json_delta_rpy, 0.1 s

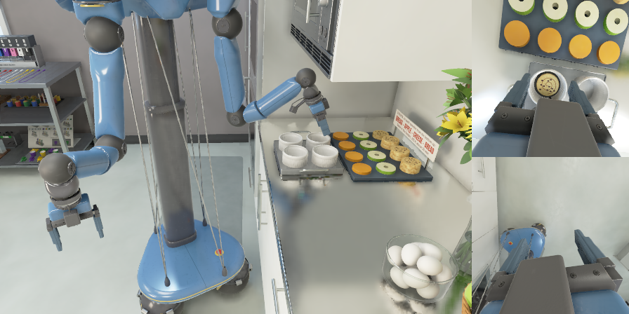R 474 -427 45, 0 0 -100, 0 -100 0, 94. L 346 519 112, 18 36 -91, 89 -46 0, 78. Base. Camera 1266 -356 680, -77 40 -50, 46 89 -1

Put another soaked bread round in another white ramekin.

{"left": {"position": {"x": 8.7, "y": 18.7, "z": 3.9}}}
